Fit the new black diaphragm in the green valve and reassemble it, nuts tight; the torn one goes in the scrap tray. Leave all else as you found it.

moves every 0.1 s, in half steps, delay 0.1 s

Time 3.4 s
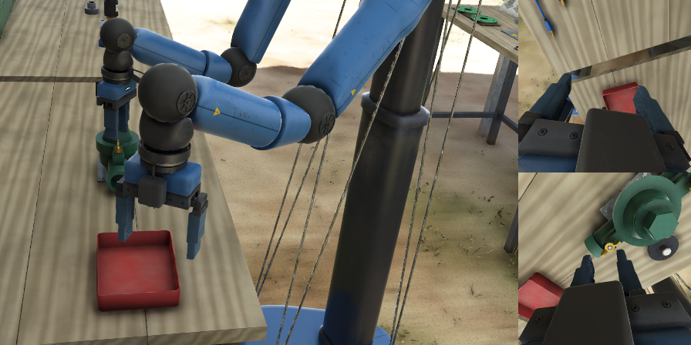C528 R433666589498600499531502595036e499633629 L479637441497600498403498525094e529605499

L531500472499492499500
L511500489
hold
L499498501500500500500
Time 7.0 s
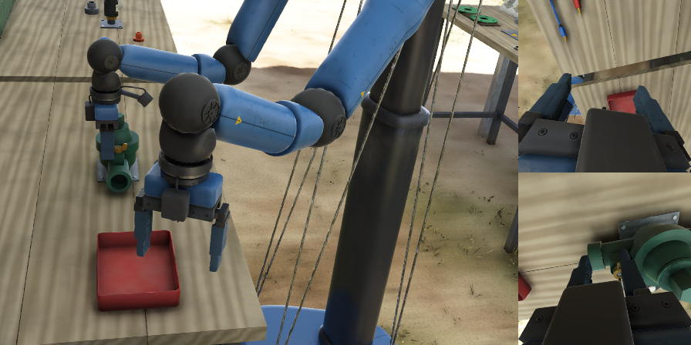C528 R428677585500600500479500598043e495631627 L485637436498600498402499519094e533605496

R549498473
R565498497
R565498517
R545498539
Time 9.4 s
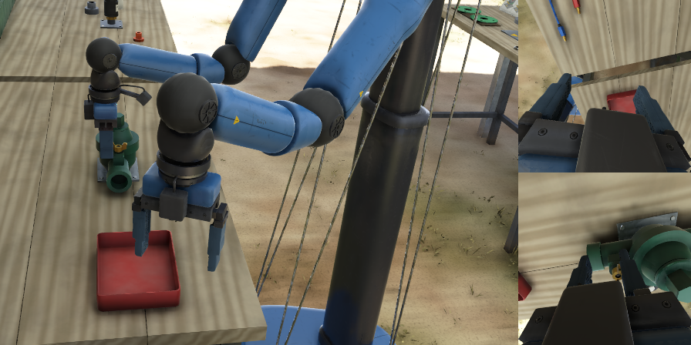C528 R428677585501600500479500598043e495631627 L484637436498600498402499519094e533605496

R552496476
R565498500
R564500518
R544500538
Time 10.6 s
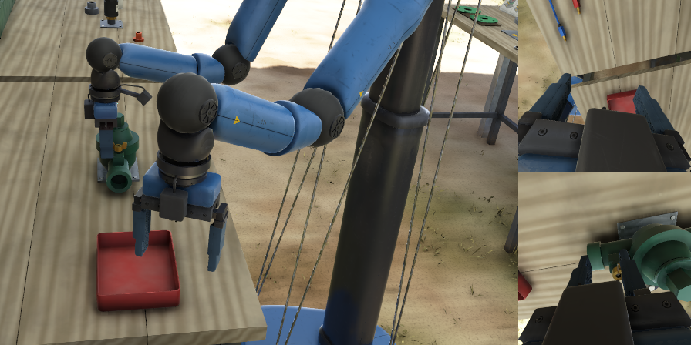C528 R428676586501600500479500598043e495631627 L484637436498600498402499519094e533605496

R551498474
R565498500
R565498519
R543500539
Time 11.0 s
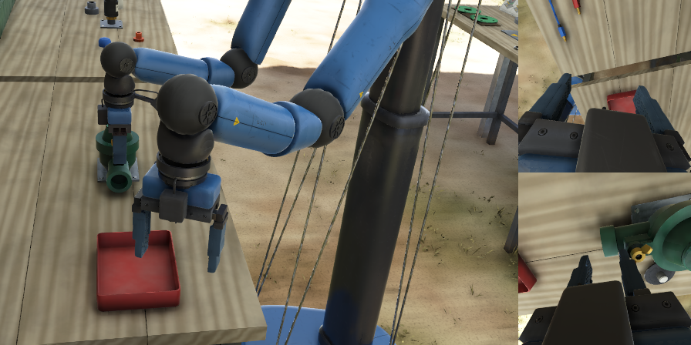C528 R438676580500600500478500598042e500633627 L484637436498600498402499519094e533605496

R509500557
R478500548
R452500523501500499467
R452500509
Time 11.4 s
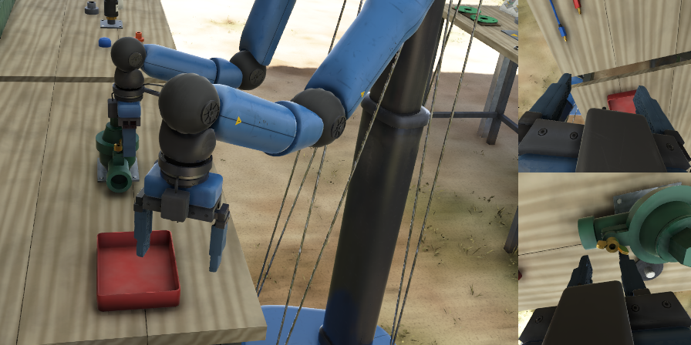C528 R439676590500600500478500598042e505636632 L485637436498600498402499519094e533605496

R472498509501500501460
R493500507500500500467
R501498504499500501500
hold
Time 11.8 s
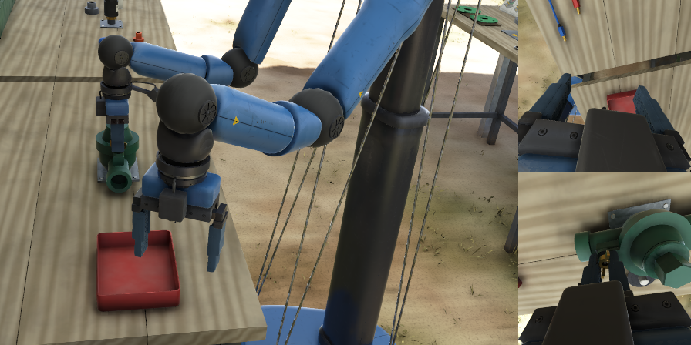C528 R433676591501600500479500598016e500634631 L484637436498600498402499519094e533605496

hold
R501498499500490500500
R501492499500474500500
R500482500500464500500
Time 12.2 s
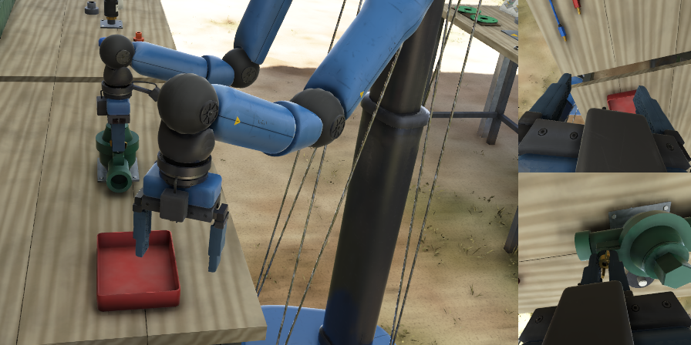C528 R433676591500600500476500597016e501634631 L484637436498600498402499519094e533605496

R501470501500462500500
R501474501500474500500
R500488500501490499500
hold
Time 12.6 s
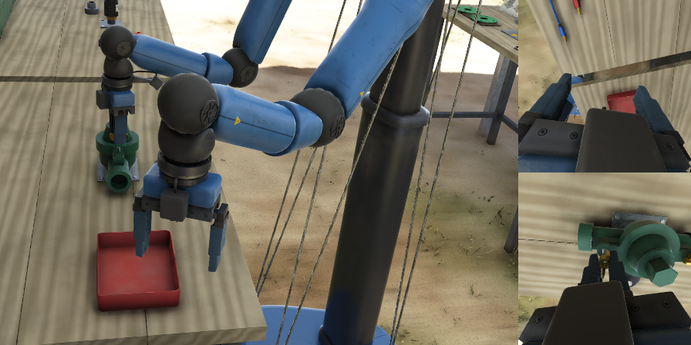C528 R434671591500600500452500588016e500634631 L484637436498600498402499519094e533605496

R500500500500500500500
hold
hold
R507488510499502504500
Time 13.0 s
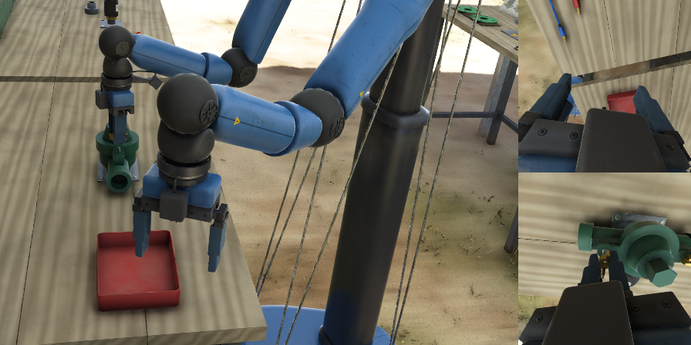C528 R433671591500600500452500588016e500634631 L484637436498600498402499519094e533605496

R513474524494504511500
R521464544490506516500
R531456562490510516500
R540478576496512510500
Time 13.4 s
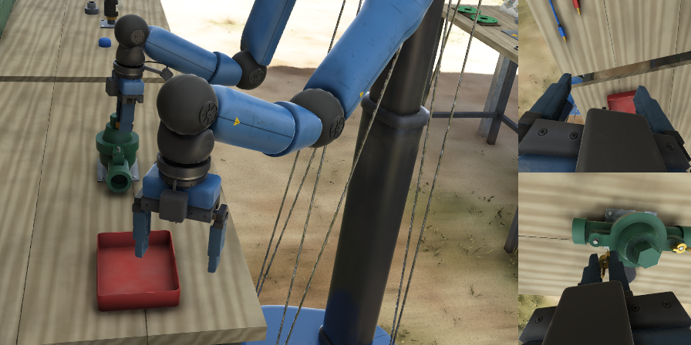C528 R437665598491599495455500589016e505636635 L484637436498600498402499519094e533605496

R544518580501514499500
R546550579506514489500
R544564575508512483500 L499500499
R541570572507512484500
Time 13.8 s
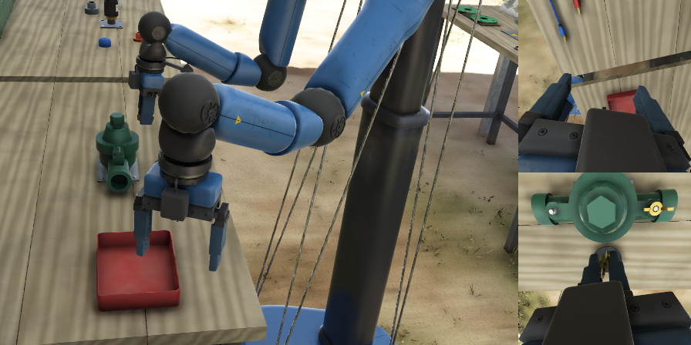C528 R447670616493600497464500593016e519640644 L484637436498600498402499519094e533605496

R540570570504512490500
R540568570503510494500
R540568570501510499500
R537564565501512501500
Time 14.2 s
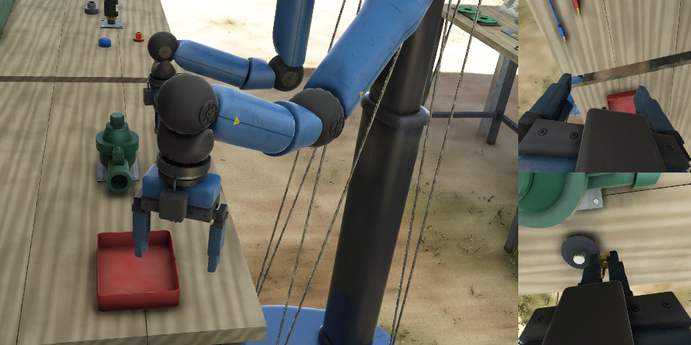C528 R455685631500600500472500596016e530641648 L484637436498600498402499519094e533604496

R531558556501510501500
R521550538500506500500
R510542518500502500520
R504528507
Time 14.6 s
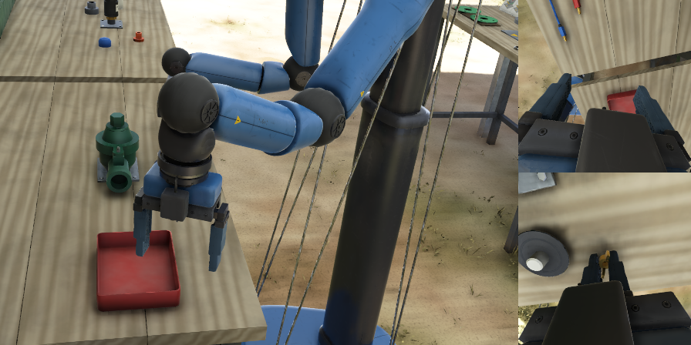C528 R461698642500600500478501598016e540640649 L484637436498600498402499519094e533604496

hold
R500500500
hold
hold
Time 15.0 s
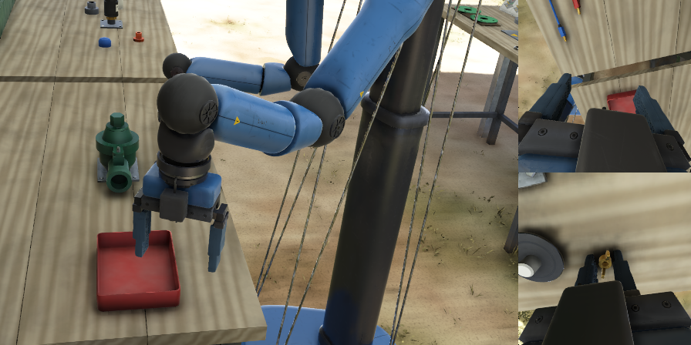C528 R461700642500600500478500598034e541640649 L484637436498600498402499519094e533604496

hold
hold
R490482496500510500500
R480462492500520500500
R466446486500532500500
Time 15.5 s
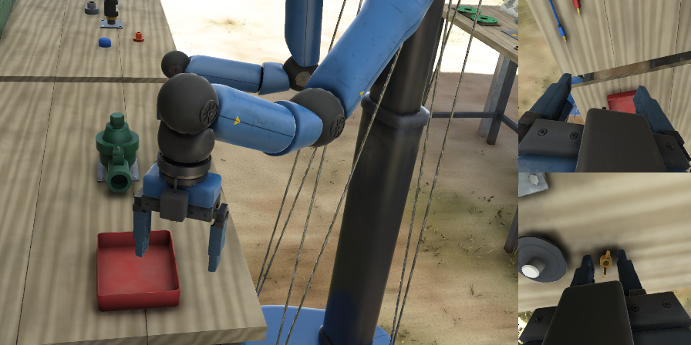C528 R460698642500600500483500599036e540640649 L484637436498600498402499519094e533604496

R453438482500542500500
R446438481500548500500
R445440479500550500500
R446440478499550499500
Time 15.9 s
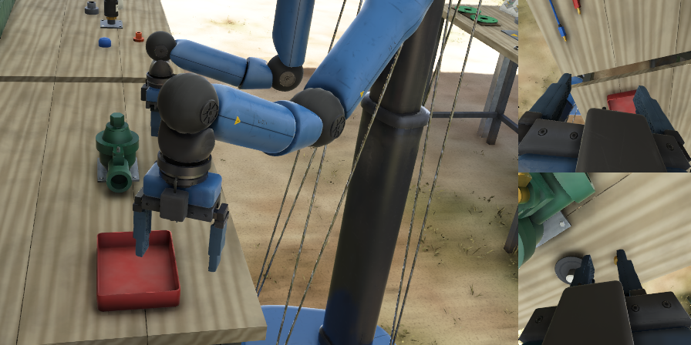C528 R450684638500600500516500599036e530641648 L484637436498600498402499519094e533604496

R448442479500550500500
R446452481500550503500
R445460479497550506500
R445472479497550503500
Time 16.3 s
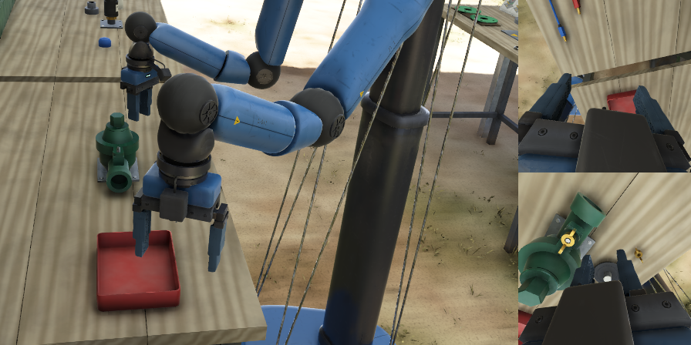C528 R437673633498600500552501585036e515639646 L484637436498600498402499519094e533604496

R448486479499550501500
R456504482500542497500
R467520487500532494500
R483532494500516497500
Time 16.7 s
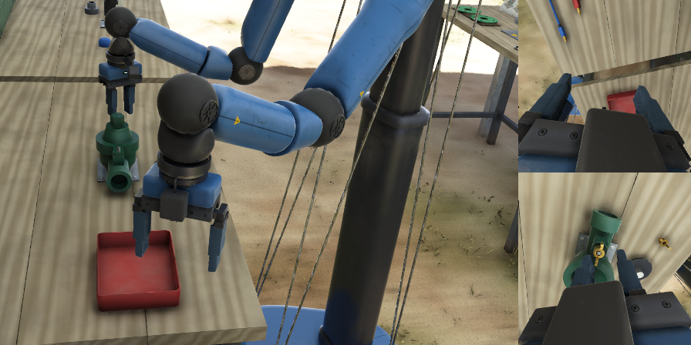C528 R427672628499600500578500563036e503637643 L484637436498600498402499519094e533604496

R496534499500504500500
R503522500
hold
hold
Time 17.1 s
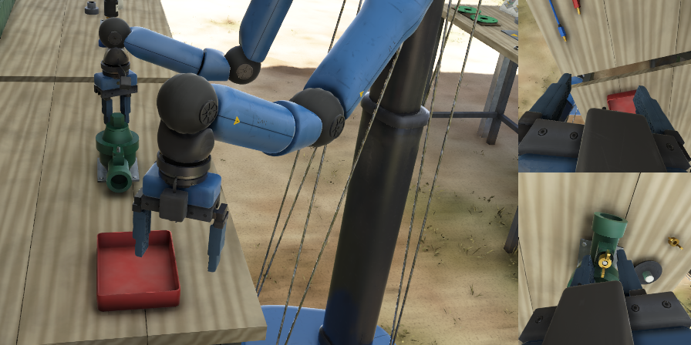C528 R426677628500600500581500559036e502636643 L484637436498600498402499519094e533604496

hold
R499500501500500500464
hold
R500498500
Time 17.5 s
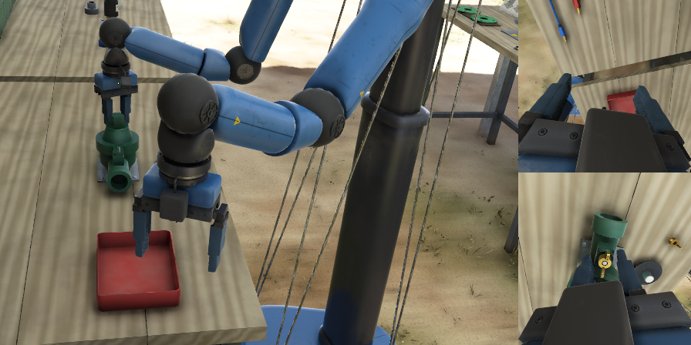C528 R426677628500600500580500559036e502636643 L484637436498600498402499519094e533604496

hold
hold
hold
R500500500500492500500
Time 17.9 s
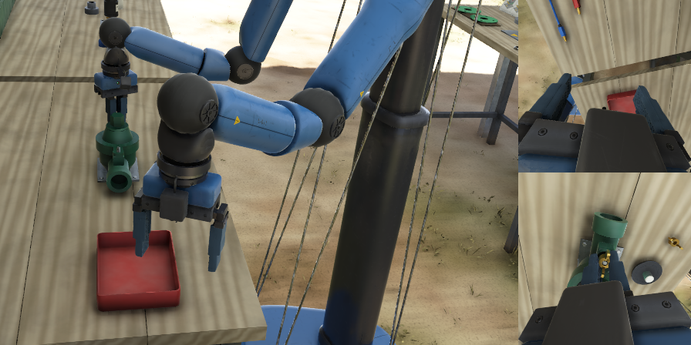C528 R426677628500600500581500559016e502636643 L484637436498600498402499519094e533604496

R500500500500458500500
R500500500500420500500
R500500500500402500500
R500500500500400500522
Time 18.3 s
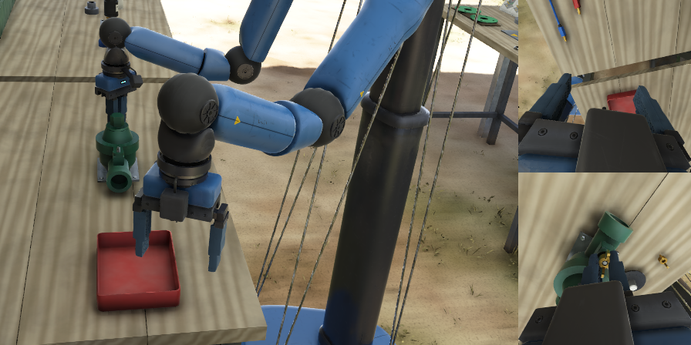C528 R426677628500600500550500587016e502636643 L484637436498600498402499519094e533604496

R500500500500400500500
R500500500500406500526
R500500500500440500500
hold
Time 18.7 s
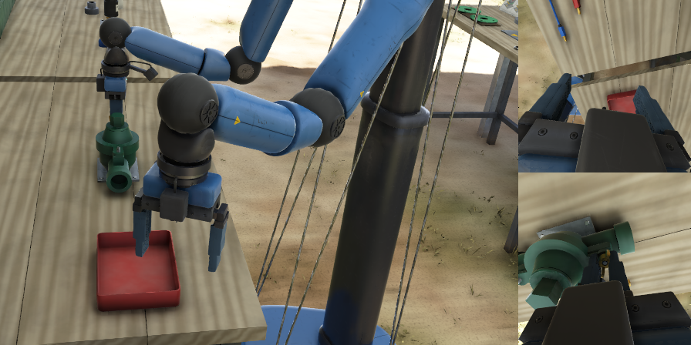C528 R426677628500600500487500599016e502636643 L484637436498600498402499519094e533604496

hold
R506498503
R526498517
R541500532
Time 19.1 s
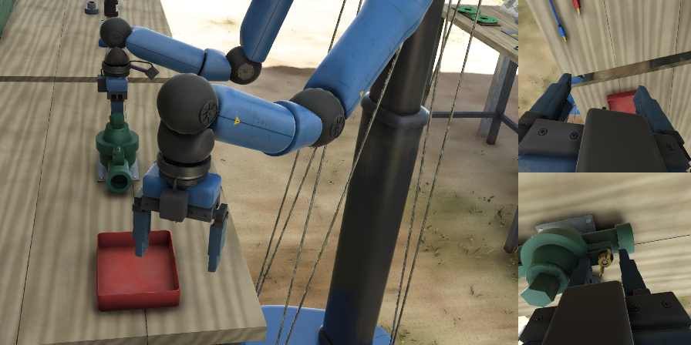C528 R426677628500600500478500598042e502636643 L484637436498600498402499519094e533604496

R524500549
R496498558
R466498540
R444500514
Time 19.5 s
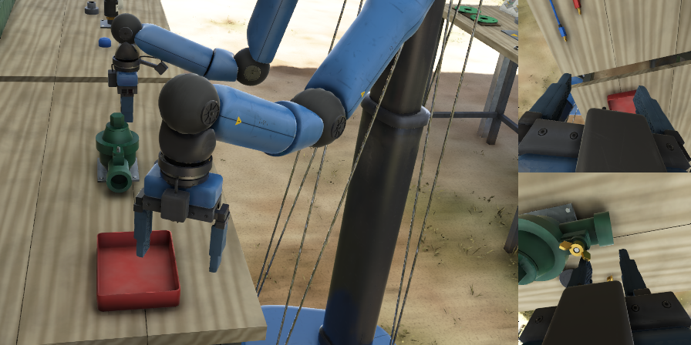C528 R429677639500600500479500598042e507638646 L485637436498600498402499519094e533604496

R435500492
R440500475
R470498454
R505498443
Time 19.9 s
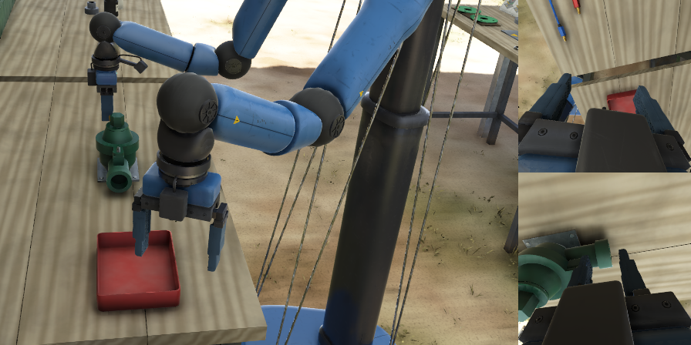C528 R417677636500600500479500598042e496634645 L484637436498600498402499519094e533604496

R537498460
R558498487
R567498510
R561500527
